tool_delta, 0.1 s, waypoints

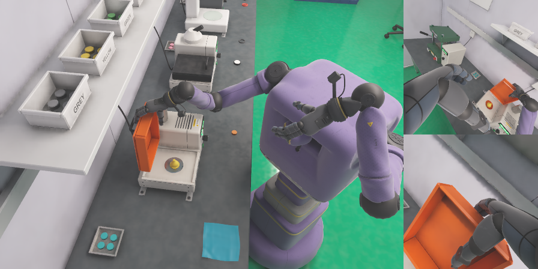R -211 884 826, -36 93 -6, -92 -37 -13, 83, tips 17 -11 104, 26 94 106, 7 94 106. L 241 604 577, -53 55 64, 58 -32 75, 83, tips 17 11 104, 26 -92 107, 7 -92 107. Camera 2051, 0 76 65, 100 0 0

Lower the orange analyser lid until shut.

R518437488504498500500t500501500i500497501m500498501 L500500500500500500500
